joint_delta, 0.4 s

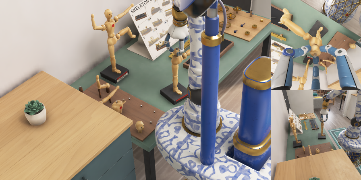R joints 38 2 -5 121 6 52 -131, 355 -230 1005, 10 0 -99, 9 100 1, 27, tips 0 -23 145, 18 10 145, -19 10 145. Torso joints 510. Base. Camera -543 1024 2121, 52 -55 -65, -77 -63 -8

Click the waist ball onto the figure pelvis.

R500507500508502486497485t500524487i473483480m528483480 B500500500
